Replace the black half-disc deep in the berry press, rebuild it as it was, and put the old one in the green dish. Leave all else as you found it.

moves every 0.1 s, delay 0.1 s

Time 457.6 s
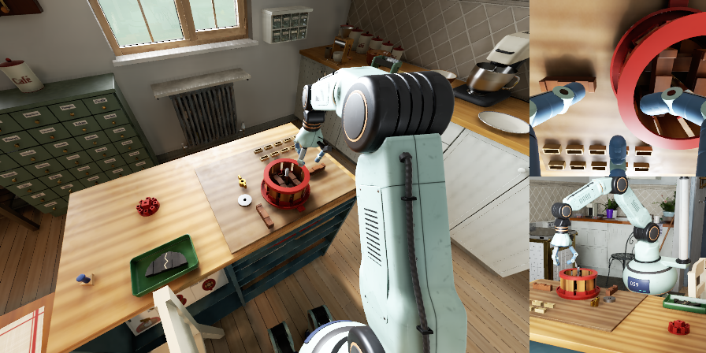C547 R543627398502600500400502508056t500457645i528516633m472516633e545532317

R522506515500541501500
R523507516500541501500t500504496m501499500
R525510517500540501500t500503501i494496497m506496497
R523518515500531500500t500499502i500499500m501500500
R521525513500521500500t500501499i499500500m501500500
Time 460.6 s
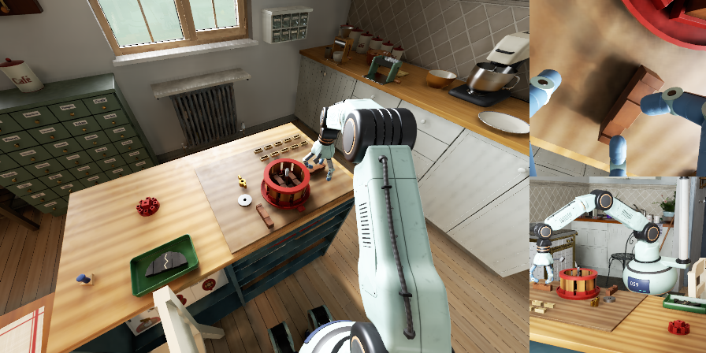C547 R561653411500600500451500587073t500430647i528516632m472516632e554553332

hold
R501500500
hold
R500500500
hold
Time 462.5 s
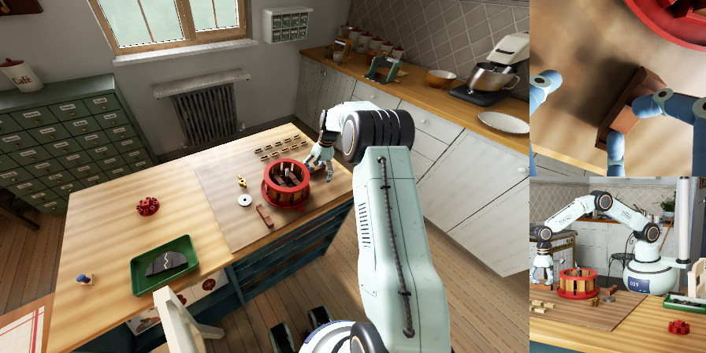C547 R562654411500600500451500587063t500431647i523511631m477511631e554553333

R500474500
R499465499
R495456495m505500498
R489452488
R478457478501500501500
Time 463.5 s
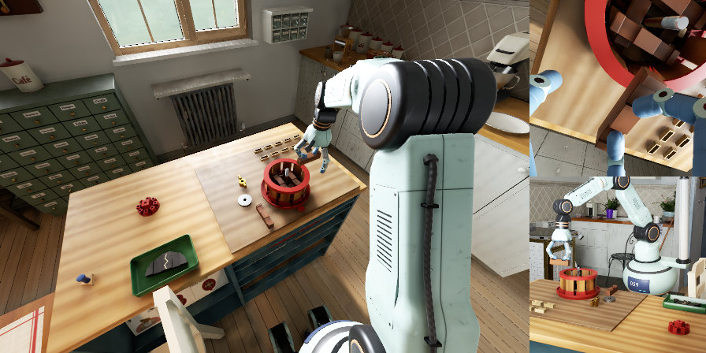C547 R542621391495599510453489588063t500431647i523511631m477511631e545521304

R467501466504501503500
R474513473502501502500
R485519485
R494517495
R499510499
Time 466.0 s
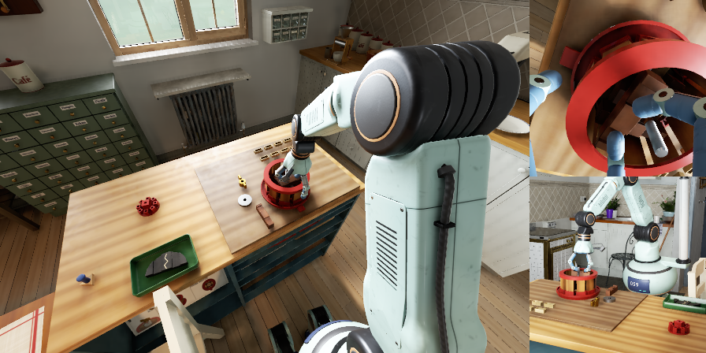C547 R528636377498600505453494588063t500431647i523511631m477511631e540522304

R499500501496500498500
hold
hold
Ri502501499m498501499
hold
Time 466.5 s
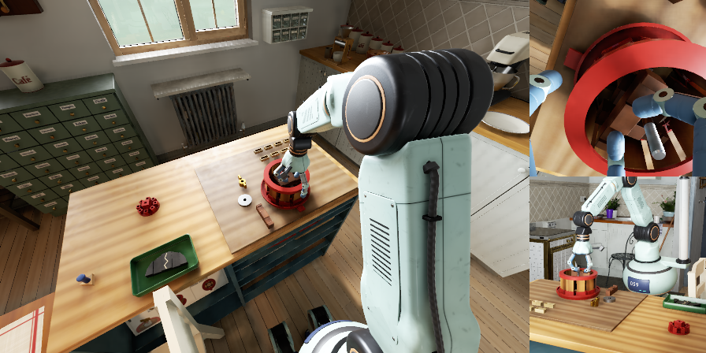C547 R528636377499600501453498588063t500431647i523511631m477511631e539523305

Ri503504502m497504502
Ri503504502m497504502
hold
Ri500501502m500501502
Ri498499501m501500501
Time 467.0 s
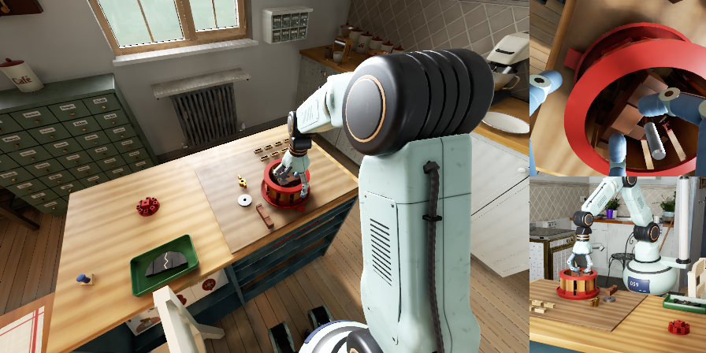C547 R528636377499600502453498588070t500431647i526515632m474515632e539523305

Ri498499501m502499501
Ri498499501m501499501
Rt500499500
Rt500498500i500500501m500500501
Ri500500502m500500502
hold
R500496500i501500502m499501502
R500490500i501501502
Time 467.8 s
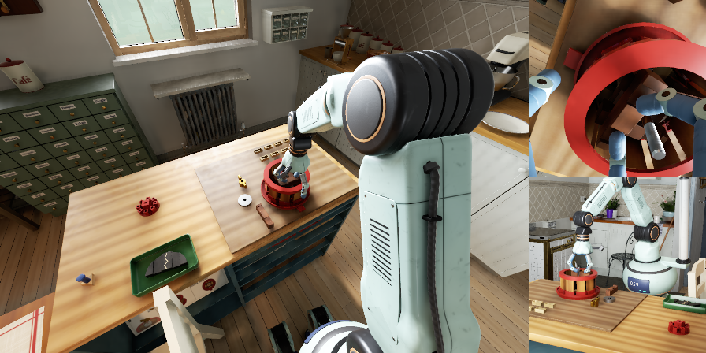C547 R528636377499600502453498588069t500429647i524514635m475514635e539523305

R500483500i502501502m498501502
R500479500t500499500
R500479500i502501502
R500481501t500499500m498501502
R500489500t500499500
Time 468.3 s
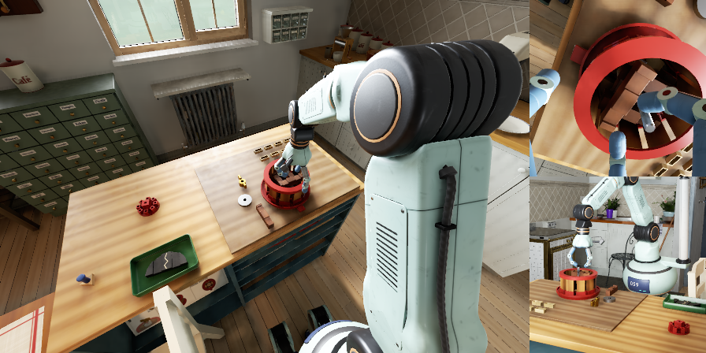C547 R528627377499600502453498588073t500428647i526515638m473515638e540520301

R500497500t500499500i502501502
Rm498501501
Ri502501501m498501501
R499501499500501500500t500514500i501500495m500501495
R491504492500510500500t500522500
R483507484500520500500t500521500i500500495m501500495
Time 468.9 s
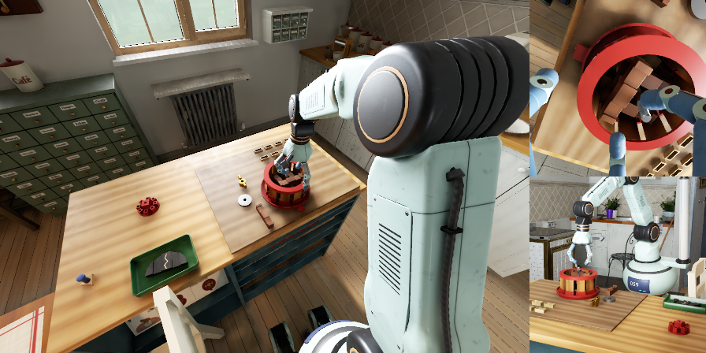C547 R527624377499600502456498590072t500434647i529516638m471517638e540519300

R477510479499532500500t500515499i499500496m501499496
R474511476499541501500t500511498
R474511476499545501500t500512493
R476510478499545500500t500511491
R476510479499546500500t500510490
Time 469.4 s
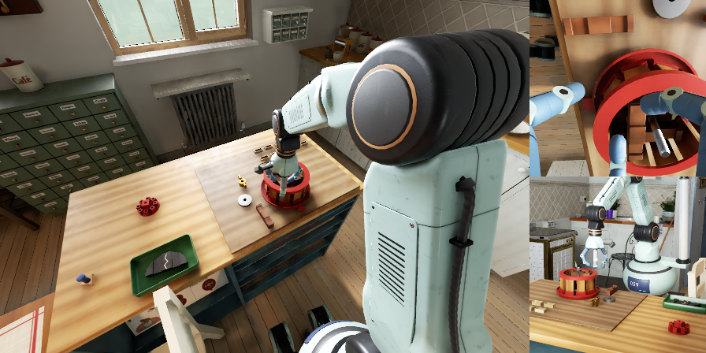C547 R514630365500600501524499597054t500459643i528516633m473516632e536517296

R475511477499546501500t500506493
R473514475499544501500t500504496i499500500
R473516475499539500500t500503501i494497498m505497498
R481518483500524500500t500499501i500500501m499500500
R490518492500509500500t500501499i500499500m500500501
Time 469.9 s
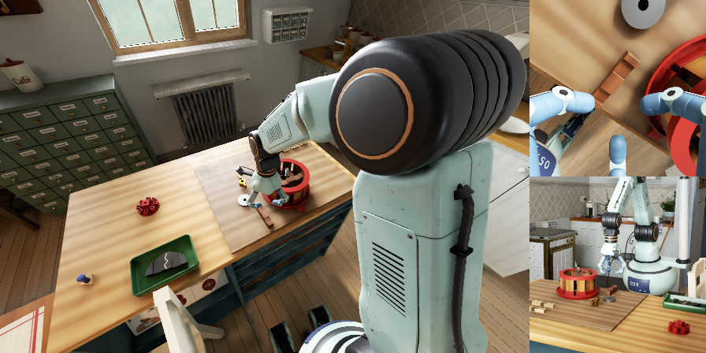C547 R500637352500600500585500552045t500468635i525515632m475515632e531518294

R497512497t500500497i503501501m497502501
Ri502501500
R500500500500500501500
hold
hold
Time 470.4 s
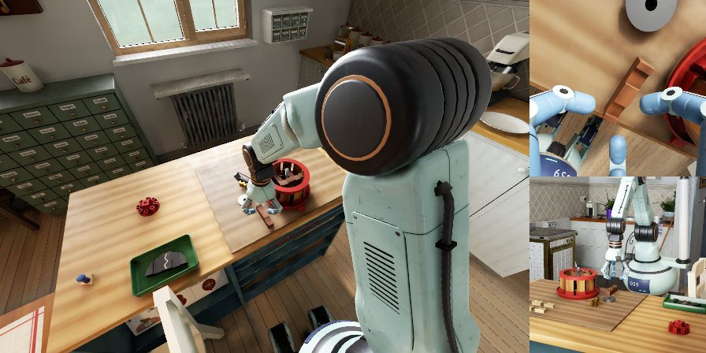C547 R498641351500600500587500549048t500468633i528516633m472516632e529519296

Rt500490505
Rt500478509
Rt500478508
Rt500482506
Rt500489503
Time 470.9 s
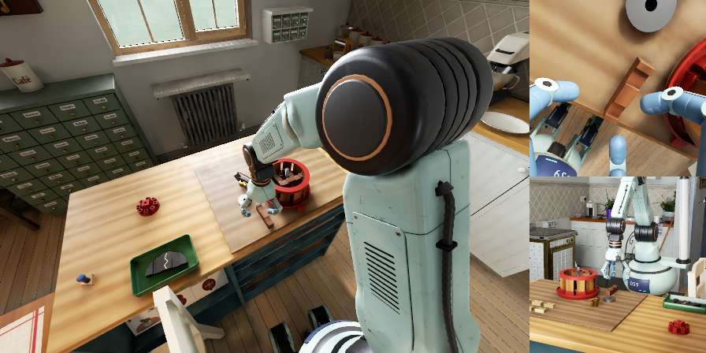C547 R498641351500600500587500549062t500447641i528516633m472516632e530519295

Rt500493503
Rt500494502
Rt500493502
Rt500493502
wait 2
R500509500t500499500
R501519500
R501523500t500499500
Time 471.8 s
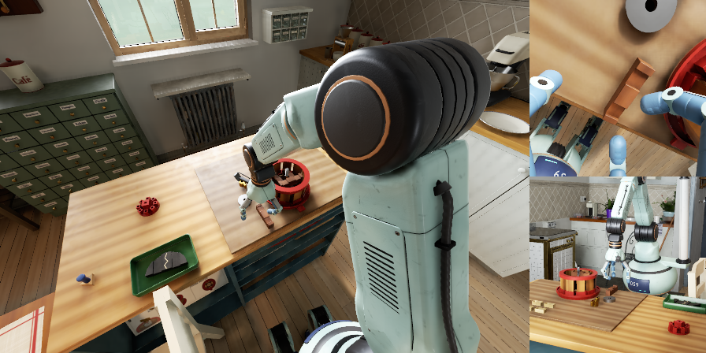C547 R498644351500600500587500549073t500431647i528516633m472516632e528521298

R500523500t500498500
R500518500
R500512500
R500507500
hold
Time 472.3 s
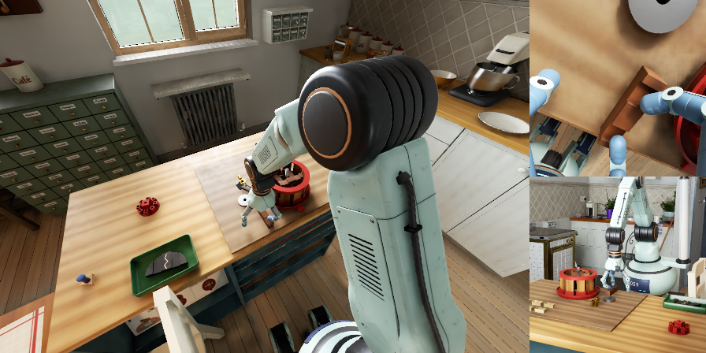C547 R498654351500600500587500549074t500429647i528516633m472516632e526524302

hold
hold
Ri497498502m503498502
hold
Ri493496497m507496497
Ri493496496m507496496
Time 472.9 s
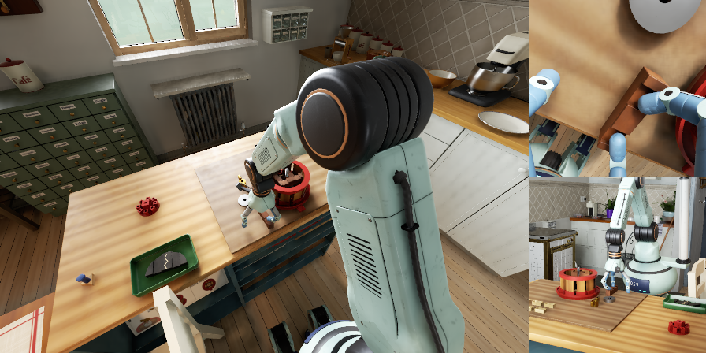C547 R498654351500600500587500549070t500429647i525514634m475514634e526524302

Ri493496496m507496496
Ri493496496m507496496
Ri493497496m507497496
Ri493498496m507498496
Rt500502500i493500497
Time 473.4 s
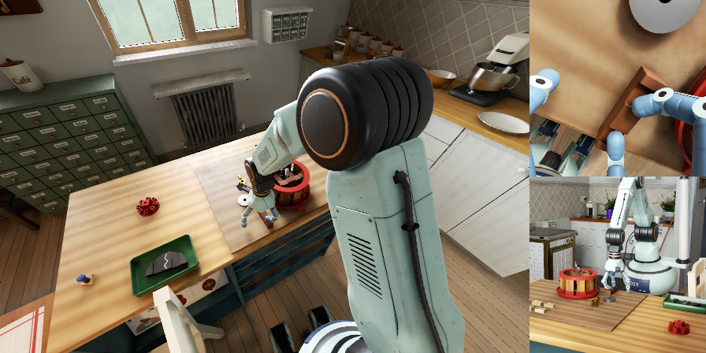C547 R498654351500600500587500549065t500429647i523510631m477510631e526524302

Rm507500497
hold
hold
R500491500i496500498m504500498
R500481500
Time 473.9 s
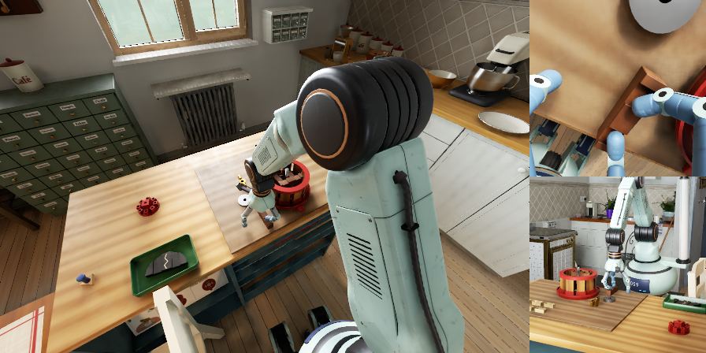C547 R498654351500600500587500549063t500431647i523511631m477511631e526524302

R501469500
R501458503
R505450512500504499500
R510449522499511499500
R513460530497525498500
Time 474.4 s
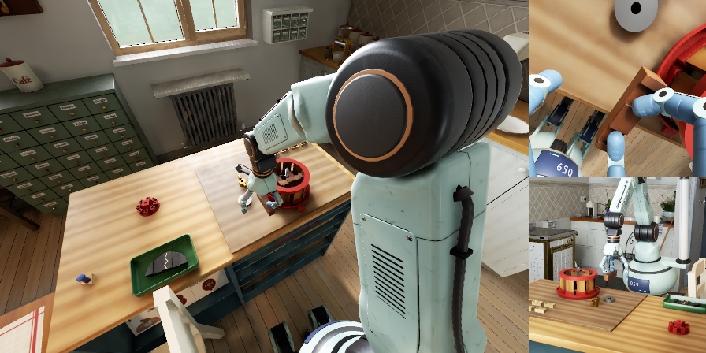C547 R500632355500600500589500545063t500431647i523511631m477511631e531517294

R515472535496539497500
R515483535496544496500
R514488533497545495500
R514490532498545494500
R514491532498546493500
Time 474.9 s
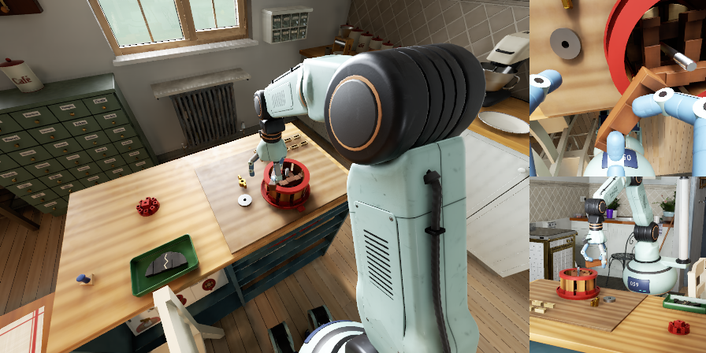C547 R508619372504600492596494472063t500431647i523511631m477511631e533521301

R515492534498545492500
R516494537499543492500
R516508537500534494500
R515523533500522496500
R509527520500510497500
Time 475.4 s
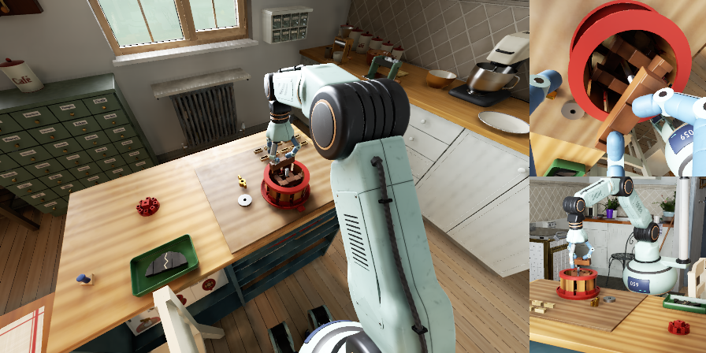C547 R517619391507599485550483415063t500431647i523511631m477511631e533535317

R503522508
R500512501
hold
hold
hold
R499507499
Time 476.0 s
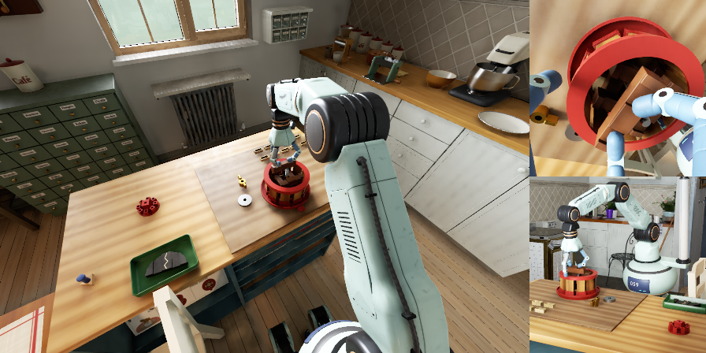C547 R519627395508598485545482413063t500431647i523511631m477511631e533542323

R499514499500499500500
R500515499
R500513500
R500509500
R500506500
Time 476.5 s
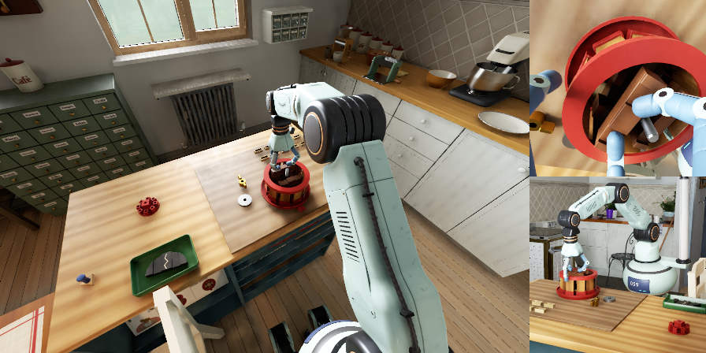C547 R518634394509598484546482413063t500431647i523511631m477511631e532544324

R500504500
R499502501
R499501502
R498501503501500501500
R499501501502500502500
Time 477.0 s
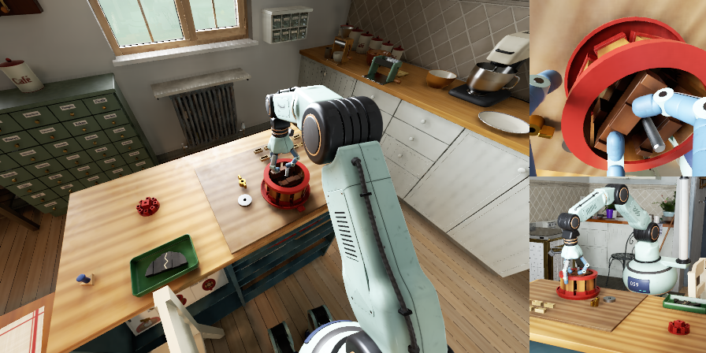C547 R518635395509598485546482413063t500431647i523511631m477511631e532545325

R501501499504500502500
R502500498507500503500
R502500497508500504500
R501500497508500504500
R501500497507500503500
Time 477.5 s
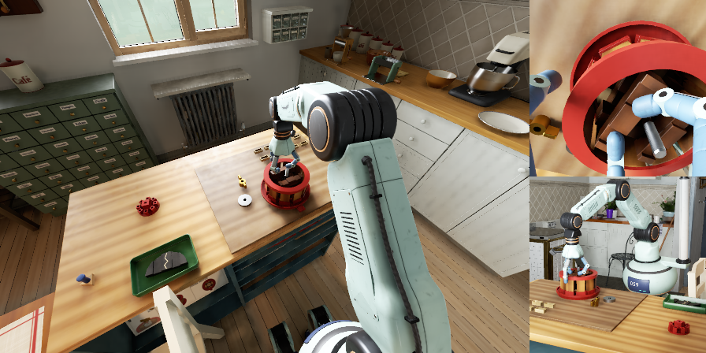C547 R518636395503600496547495412064t500431647i523511631m477511631e534537319

R501499498504500502500
hold
hold
hold
R500500500t500501500i502501499m498501499
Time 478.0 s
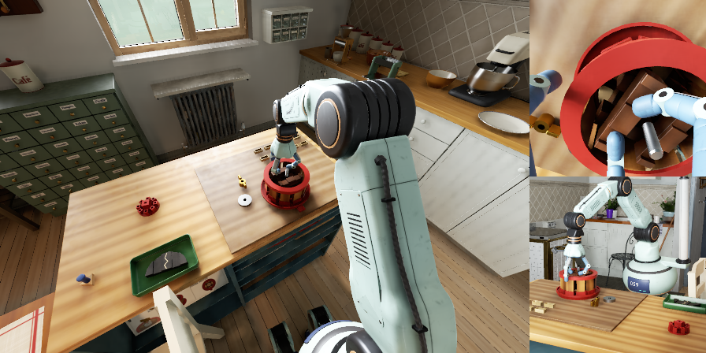C547 R518636394500600501547501412064t500431647i523511631m477511631e535535317

Ri504503502m496503502
Ri503504502m497505502
Ri503504502m497505502
Ri502502502m498503502
Ri500500501m500500501
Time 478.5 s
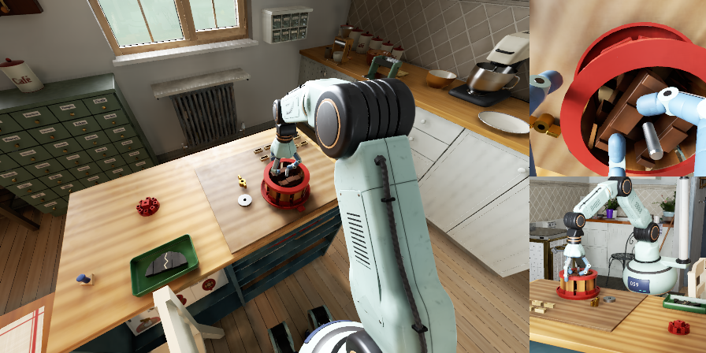C547 R518636394500600501547500412069t500432647i526514632m474515632e535535317

Rt500499500i498499501m502498501
Ri498499501m502499501
Rm502499501
Rt500498500i499500501
Ri500500501m500500501
Rt500498500i500500501m500500501
Ri501500501
R500496500m499500501
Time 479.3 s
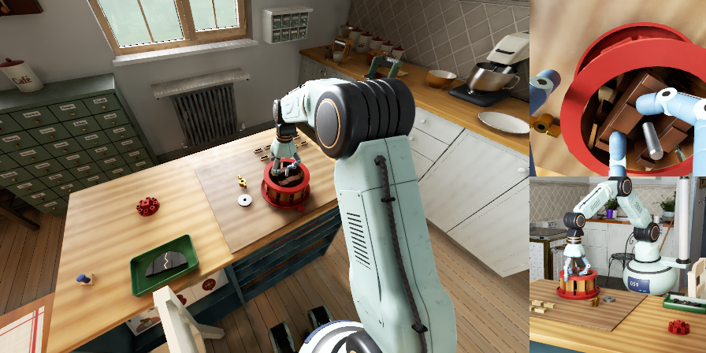C547 R518636394500600501547500412069t500430647i525514635m475515635e535535317

R500490501i500501501m499500501
R500483501i501501501m499500501
R500479500i501501501m499501501
R500478499t500499500i501500501m499501501
R500481500i501500501m499501501
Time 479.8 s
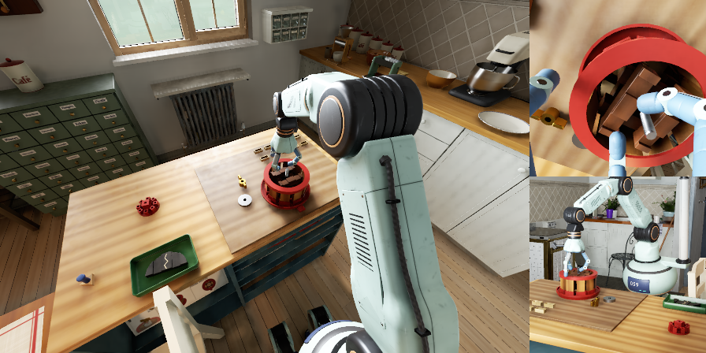C547 R518629394500600501547500412071t500429647i526515636m474515636e535533315

R500489501m499500501
R500497500t500499500i501501501m499500501
Ri501501501m499500501
Ri501501501m499501501
Ri501501501m499501501
Rt500498500i506504505m494504505
Rt500496501i520511510m481511510
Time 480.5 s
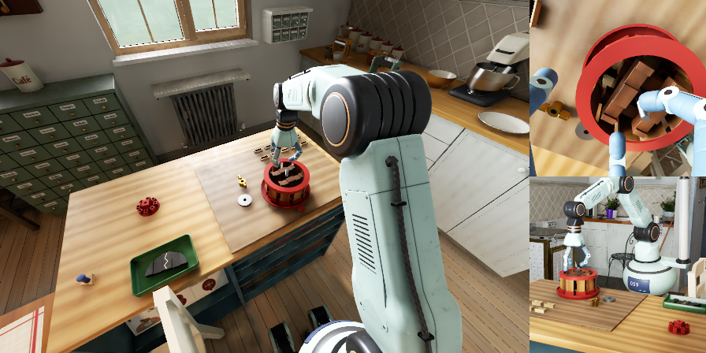C547 R518624394500600501547500412075t500427647i528516638m472516638e536531314

Rt500493501i531518510m469518510
Rt500492500i533519505m467519505
Rt500494499i527516499m473516499
hold
hold
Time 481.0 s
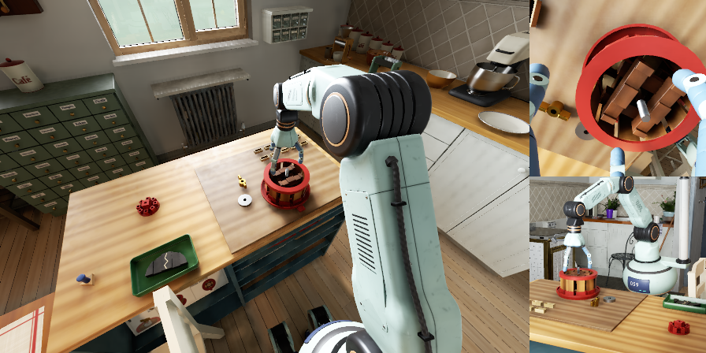C547 R518624394500600501547500412136t500418647i563537649m437537648e536531314

hold
R490500494500495500500t500507501i495497500m505497500
R479500488500488500500t500514500i490494500m510494500
R467499481500478500500i490494500m510494500
R458499475499468500500t500510499i491495499m509494499
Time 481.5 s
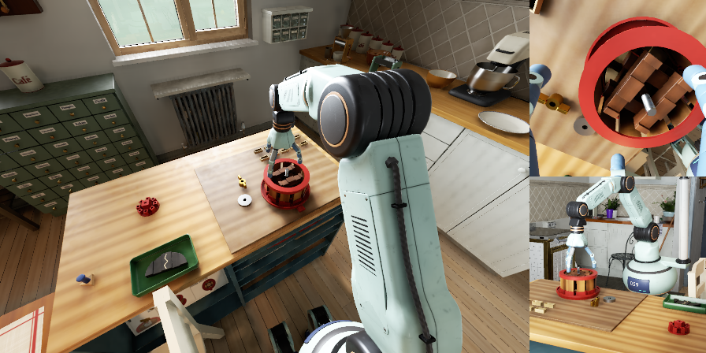C547 R514624392500600501555500416136t500423647i566538647m435538647e534530312

R453500472499461500500t500506500i491494500m509494500
R451502471500458500500t500505500i490494500m510494500
R453508472500464501500t500505500i490494500m511494500
R457517474499472501500t500506500i490494500m510494500
R472531484499484501500t500507500i490494500m510494500
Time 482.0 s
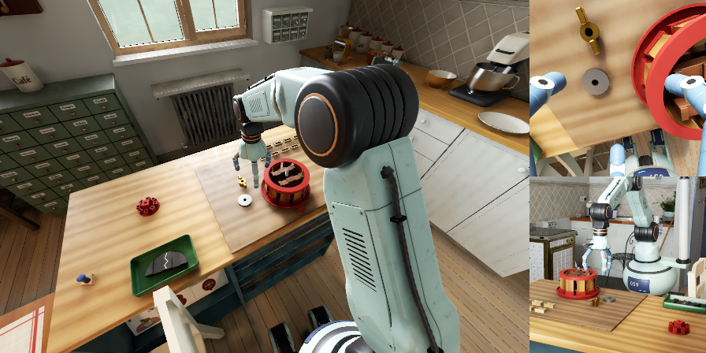C547 R489625377500600500595500470105t500436647i551529647m449529647e525527306

R488542494t500508500i491495500m504498500
R498538499t500509500i496498500m504498500
R500525500t500509500i496498500m504498500
R500512500501500500500t500509500i498499500
Rt500501500i494497500m506497500
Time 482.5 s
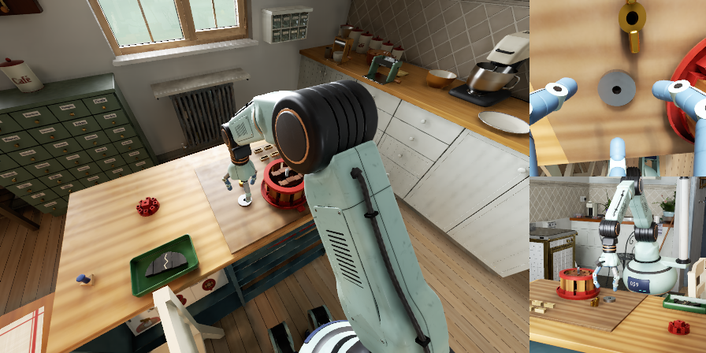C547 R481643373500600499599500484080t500449647i540523647m459523647e519534310

Rt500512499i481489496m519489496
R501500500t500505499i494497499m506497499
R501502499t500503500i504502500m496502500
R500509498
R500517497
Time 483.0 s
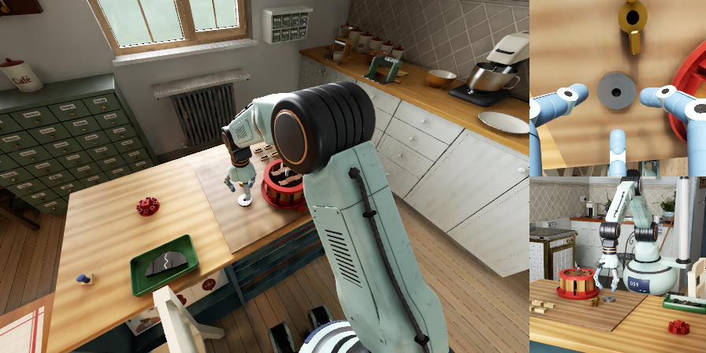C547 R481644372500600500599500484065t500457646i533519646m466519646e519534310

R500522498
R500523499t500499500
R500519500
R500513500
R500507500
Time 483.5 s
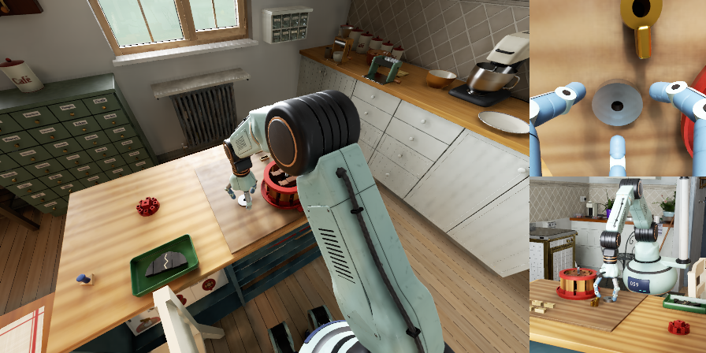C547 R481655372500600500599500484073t500455647i538522646m461522646e517538313

hold
hold
hold
Rt500505500i496498500m504498500
hold
Rt500505500i496498500m504498500
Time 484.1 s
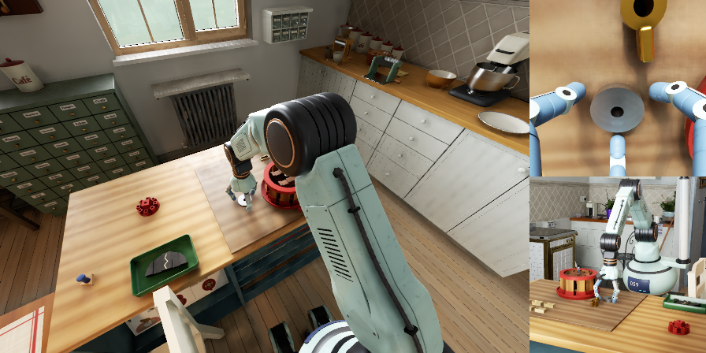C547 R481656372500600500599500484070t500457647i537522646m462522646e517539314

Rt500505500i496498500m504498500
Rt500505500i496498500m504498500
Rt500505500i496498500m504498500
Rt500505500i496497500m504498500
Rt500505500i496497500m504498500
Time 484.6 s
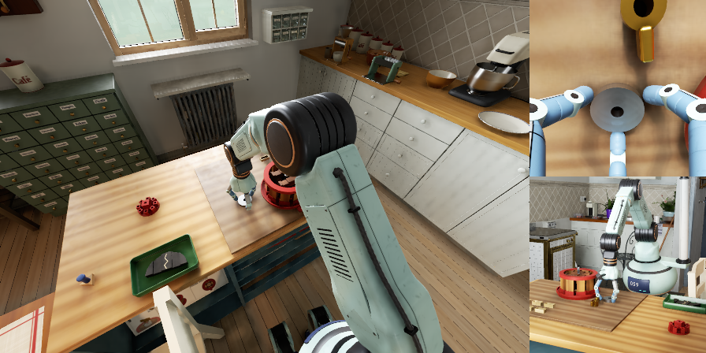C547 R481656372500600500599500484057t500464647i532519646m468519646e517539314

Rt500502500i496497500m504498500
Rt500499500i496498500m504498500
Ri500501500m504498500
Rt500504499i497498499m503498499
Rt500511497i489494496m510494496
Rt500517494i481489492m518490492
Rt500518494i478488491m520488491
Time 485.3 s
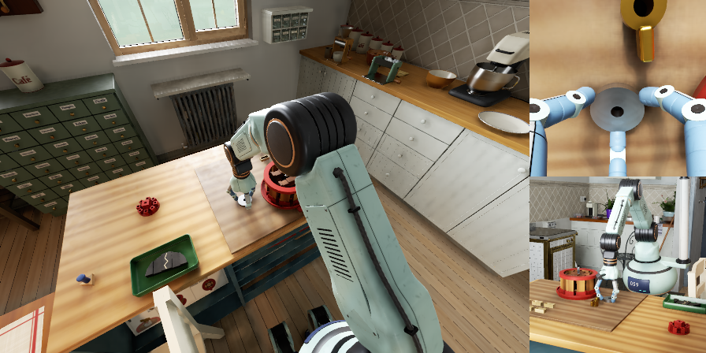C547 R481656372500600500599500484049t500467647i528516646m472516646e517539314

hold
hold
R500490500
R500479500i480489492
R503468501
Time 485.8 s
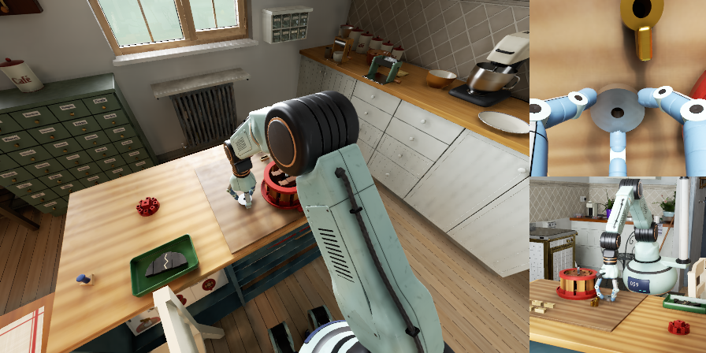C547 R481654372500600500599500484047t500468646i527515646m473516646e517538313

R507459502500499500500
R517455506500495500500
R527456509500490500500
R538463513499480500500
R544471516499471500500i479490491m520488491
